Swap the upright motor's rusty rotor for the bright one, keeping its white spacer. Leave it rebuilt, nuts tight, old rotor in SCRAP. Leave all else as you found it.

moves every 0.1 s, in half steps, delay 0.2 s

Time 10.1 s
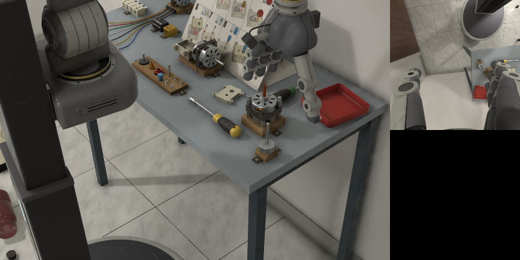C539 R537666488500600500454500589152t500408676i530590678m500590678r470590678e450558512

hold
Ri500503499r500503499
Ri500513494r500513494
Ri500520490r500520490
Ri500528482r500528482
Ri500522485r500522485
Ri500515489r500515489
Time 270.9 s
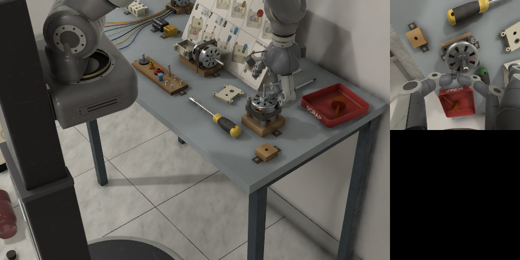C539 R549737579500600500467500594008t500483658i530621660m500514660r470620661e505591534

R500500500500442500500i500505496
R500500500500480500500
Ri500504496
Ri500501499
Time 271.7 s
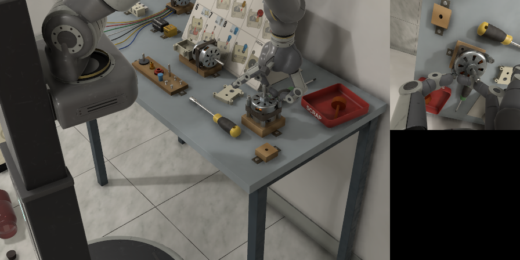C539 R548737578500600500420500561007t500484658i530625657m500514660r470624657e506593529

R499502501500514500500t500503498i500498502m500495497r500499502
R501502501500538500500t500504498i500496503r500497503
R501502501500564500500r500495504
R501502501500588500500t500505498i500497502r500495504
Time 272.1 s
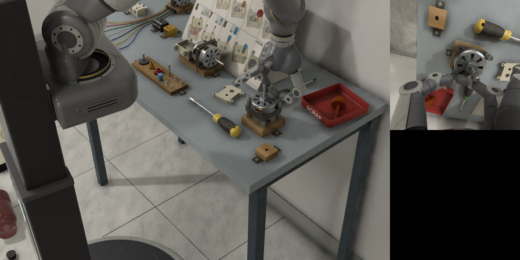C539 R548736579500600500426500567003t500484658i530625657m500511660r470624657e506593528

R501502501500604500500i500496504m500494497r500495504
R501502501500612500500i500495504r500496503
R501502501500614500500t500506498i500494504m500493496r500496503
R503502500500614500500t500506497i500497502m500492495r500496503
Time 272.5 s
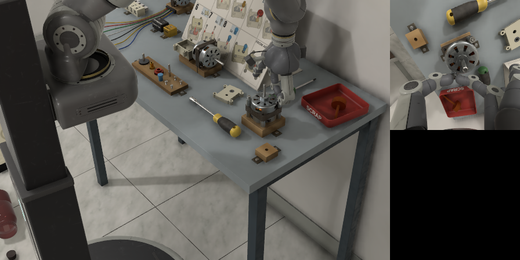C539 R549737579500600500490500599003t500485658i530620661m500511660r470618662e505591534

R503502500500614500500i500497502m500491495
R503502500501614499500
R501502499501606499500t500507496i500497502m500489494r500497502
R501502499500568500500
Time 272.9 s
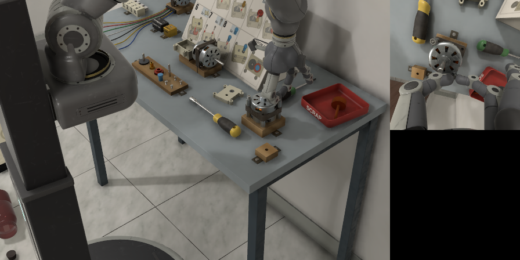C539 R549737579500600500561500579003t500485658i530615665m500511660r470614665e502588543

Rt500508496i500497502m500488493r500497502
hold
Rt500509495i500497502m500487492r500497502
Rt500507496m500489493r500498501
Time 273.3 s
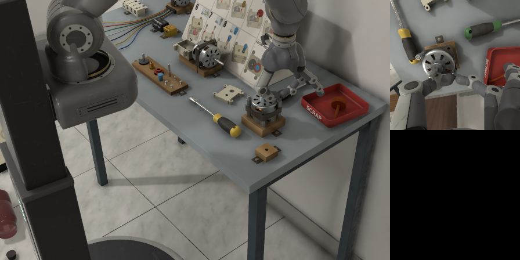C539 R549737578500600500593500538003t500485658i530611667m500511660r470611667e500587548

R501502499499494499500t500503499i500500501m500496498r500499500
R501502499499488499500t500499500i500502499m500501500r500502499
R500502500500462500500t500498500i500501499m500502500
R500502500500430500500t500497500i500501499m500503500e513508467
R500500500500406500500i500501499m500502500
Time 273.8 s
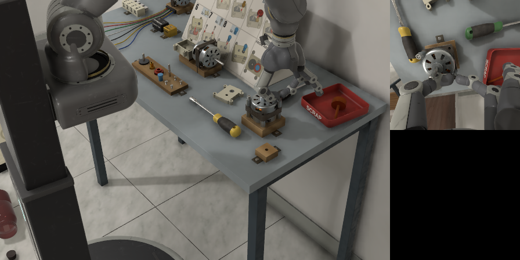C539 R549737578500600500591500541003t500485658i530611668m500511660r470609668e500587548

R500500500500392500500
R499500501500386500500t500500499i500503497m500501500r500503498
R499500501500384500500t500501500i500508494r500508494
R497500500500388500500i500510493r500510492
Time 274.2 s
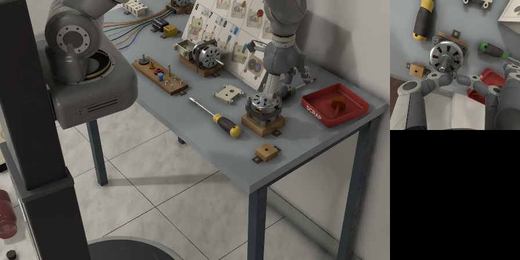C539 R549737579500600500547500589008t500482658i530612667m500513660r470612667e502589540

R497500500500390500500i500508494r500509493
R499498499499392501500i500505496r500506495
R499500499500396500500i500502498
R500500500500428500500i500505496
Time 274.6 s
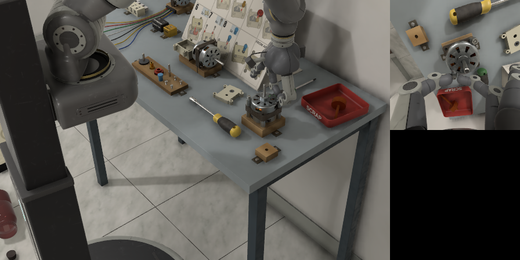C539 R548737579500600500463500593008t500483658i530622659m500514660r470621660e505591532

R500500500500470500500r500503497
Ri500503497
hold
Rt500502500m500498500r500503497
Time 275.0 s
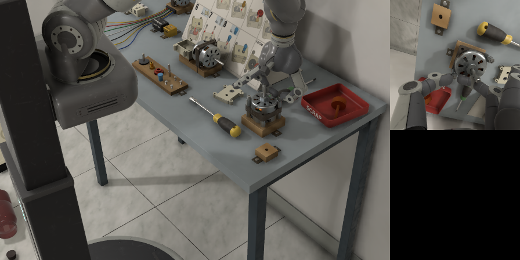C539 R548736578500600500420500560008t500483658i530624658m500514660r470621660e506593528

R500500500500504500500t500505500m500495500
R500500500500508500500
R499500501500508500500t500499500m500495500
R499500501500508500500t500503498i500499501m500495497r500503497
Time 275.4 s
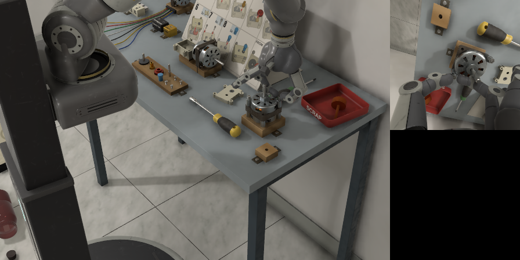C539 R548737578500600500421500561005t500484658i530624657m500513660r470621660e506593528

R499502501500528500500i500496503r500502498
R500502500500558500500t500505497i500495504m500496497r500501499
R501500501500584500500i500495504r500501499
R501500501500600500500i500496503m500494497r500501499
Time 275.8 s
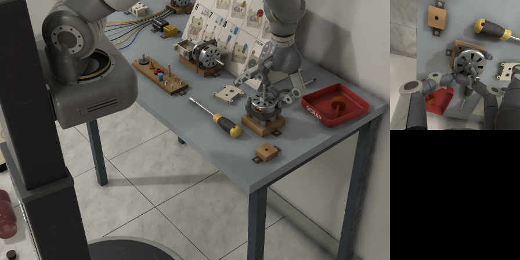C539 R548736579500600500429500571003t500484658i530623658m500511660r470620661e506593529

R501500501500606500500t500506497i500496503r500501499e493490528
R501500501500610500500i500496503m500493496r500501499
R501500499500612500500
R501500499500612500500t500507496i500497503m500491495r500502499
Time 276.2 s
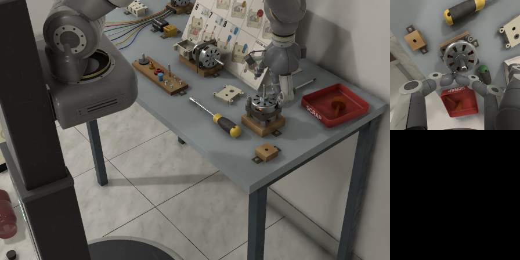C539 R549737579500600500493500600003t500485658i530618662m500511660r470617663e504590535

R501500499500612500500
R501500499500610500500i500497503m500490495r500501499
R501500499500584500500t500508496i500497502m500489494r500499500
R501500499500540500500t500508495i500499500m500488493r500497502
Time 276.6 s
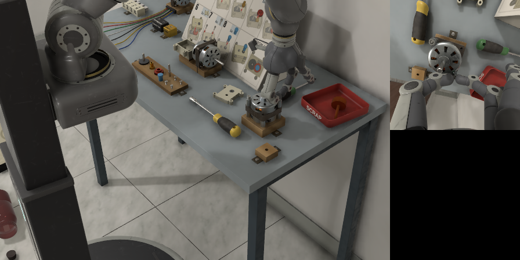C539 R549737579500600500571500570003t500485658i530615665m500511660r470617664e502588543

Rt500509495i500501499r500496503
Ri500498501m500487492r500494504
Rt500510494i500496502m500486492
R500500500499496499500t500505497i500497502m500493496r500499501
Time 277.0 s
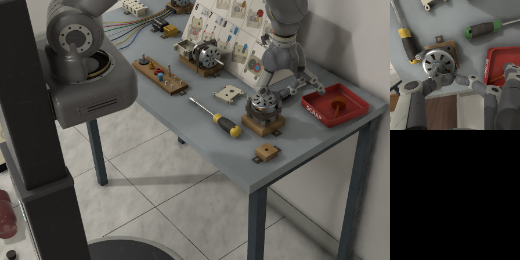C539 R549737578500600500593500538002t500485658i530613666m500511660r470615665e500587547

R500500500499492499500t500499500i500502499m500499500r500504497
R500500500500474500500t500498500m500502500r500504497
R500502500501444501500t500497500m500503500
R500502500500418500500
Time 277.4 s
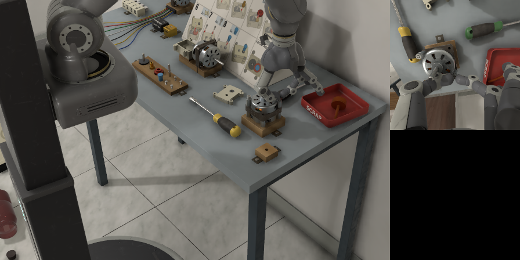C539 R549736578500600500591500541003t500485658i530611668m500511660r470612667e500587548

R499500501500398500500
R497498503500388500500i500502499m500501500r500502499
R499500501500386500500t500501500i500506495m500501500r500506496
R497500500500386500500i500508493r500507494
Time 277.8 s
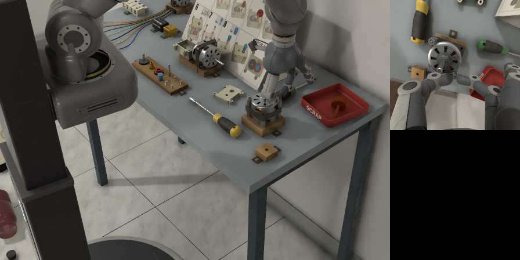C539 R549737579500600500554500584008t500482658i530613666m500514660r470615665e502588542

R497500500500388500500i500505496r500506495e513516458
R499500499500392500500i500504496r500503497
R499500499500394500500i500503497r500505496
R500500500500412500500i500506495
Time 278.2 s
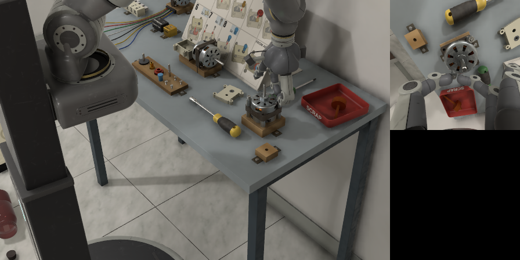C539 R548737579500600500470500595008t500483658i530616664m500514660r470620662e505591533

R500500500500454500500i500506495r500505496
R500500500500488500500r500502498
hold
Rr500501499
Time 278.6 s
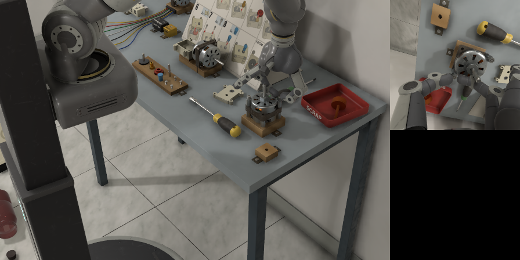C539 R548737578500600500421500561008t500483658i530623658m500514660r470624658e507594527

R500500500500502500500t500505500m500495500r500502498
R500500500500506500500
R500500500500508500500t500505500m500495500
R499500501500508500500t500501499m500497499
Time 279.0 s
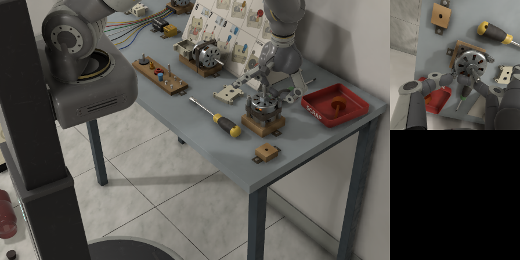C539 R548737579500600500421500561007t500484658i530624657m500514660r470623659e507594528

R499502501500518500500t500503497i500497502m500495496r500501499
R499502501500546500500i500496503r500499500
R499502501500574500500i500495504m500495497
R500500500500594500500t500504497i500496504m500494497r500499500
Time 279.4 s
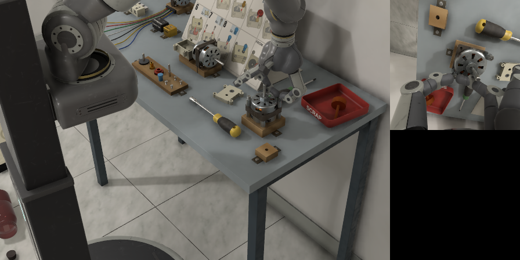C539 R549736578500600500425500566003t500485659i530624657m500511661r470622659e506593528

R500500500500606500500t500505497i500495504
R501502501500610500500t500506497i500495504m500492496r500503498e491492529
R501500501500610500500i500498501
R500500500501612501500t500507496i500497502m500491495r500503497
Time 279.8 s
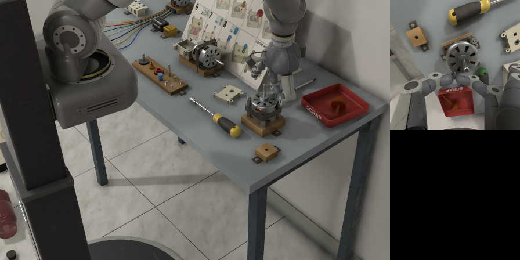C539 R548737579500600500485500599004t500484658i530619662m500512660r470615665e504590535

R503500500500612500500
R503500500500612500500t500507496i500496503m500490494r500501499
R501500499500600500500
R501500499500558500500t500508495i500497502m500488493r500503497
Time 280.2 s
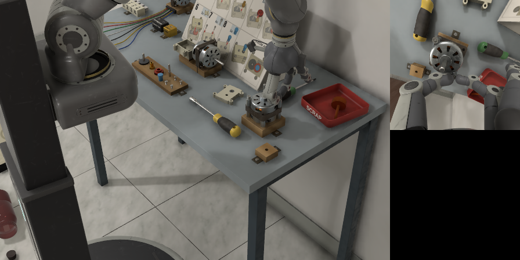C539 R549737579500600500565500576003t500485658i530615665m500511660r470615666e502588542

R501502501500518500500
Rt500510494i500497502m500486492r500503498
hold
Rt500507496m500489494r500503498
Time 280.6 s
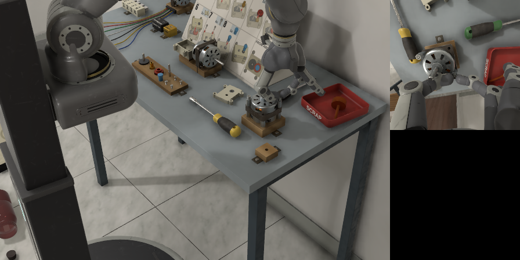C539 R549736578500600500593500538004t500485659i530611667m500512660r470612667e500587547

Rt500502499i500501499m500497499r500499500
Rt500499500m500501500r500497502
Rt500497500m500503500
R500500500t500496500m500504500
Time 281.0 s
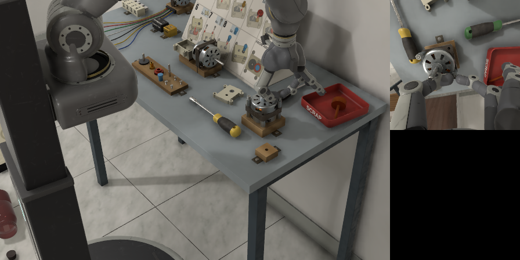C539 R549736578500600500593500538004t500485659i530609669m500512660r470614666e500587547

Rt500495500i500501499m500506500r500501500
Rt500488500i500507495m500513500r500507495
Rt500485501i500510493m500516500r500509493
Ri500510493r500506495
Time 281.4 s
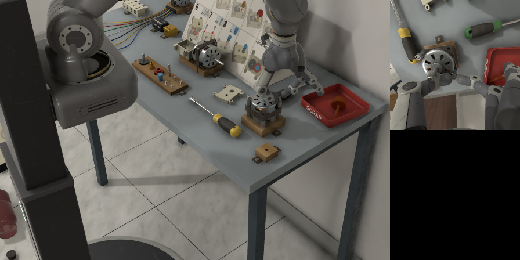C539 R549736579500600500592500538010t500481659i530611667m500515660r470612667e500587547

Ri500508494m500507500r500506495
Ri500505496r500505495
Rt500497500
Ri500501499r500502498
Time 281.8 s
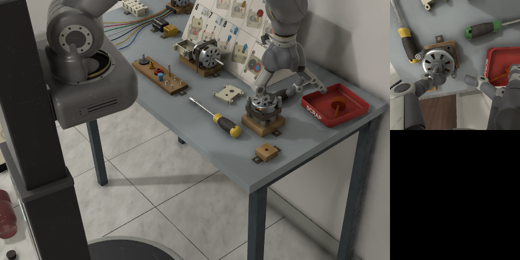C539 R549736578500600500592500538038t500469659i530622660m500530660r470620661e500587547

Rt500499499
Rt500499499r500503497
Rr500505496
R500496500
R500480500
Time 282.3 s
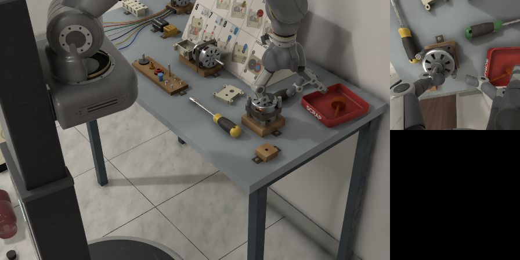C539 R549736578500600500592500538040t500467658i530624657m500530660r470621661e500587547

R500460500t500501500
R500438500
R496422501
R483414508
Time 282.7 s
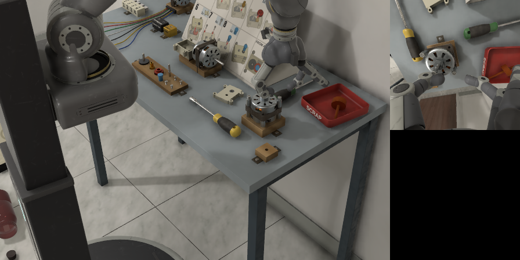C539 R549730578500600500592500538041t500466657i530624657m500530660r470623659e498585546

R468416513
R458432516
R457450518
R465466515
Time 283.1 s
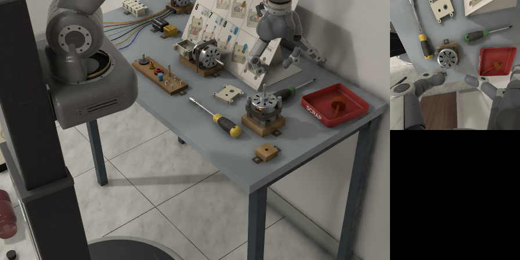C539 R544712580501600500592499538040t500467657i530624657m500530660r470623658e487574543

R477476510
R488488505
R497496503
R499500501500500500500
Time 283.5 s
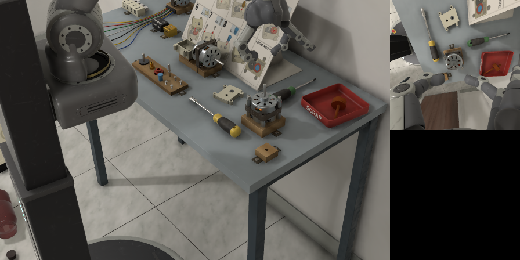C539 R537705583500600500592500538040t500467657i530624657m500530660r470623658e478568543

hold
hold
hold
R501502499
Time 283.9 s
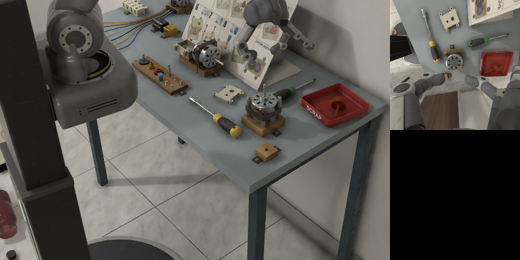C539 R537705583500600500592500538040t500467657i530624657m500530660r470623658e477568544

hold
hold
hold
hold
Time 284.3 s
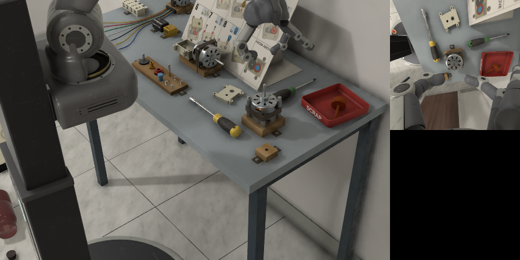C539 R537705583500600500592500538040t500467657i530624657m500530660r470623658e477568544

hold
hold
hold
hold
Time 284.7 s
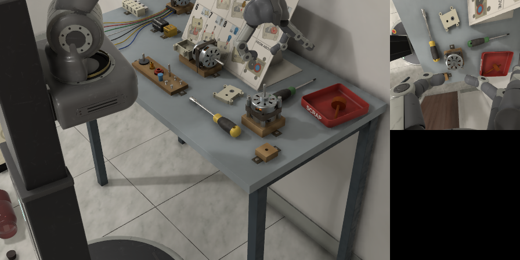C539 R537705583500600500592500538040t500467657i530624657m500530660r470623658e477568544

hold
hold
hold
hold
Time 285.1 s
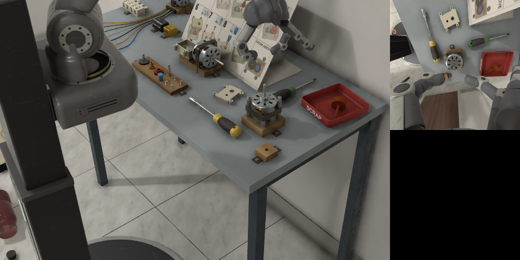C539 R537705583500600500592500538040t500467657i530624657m500530660r470623658e477568544

done
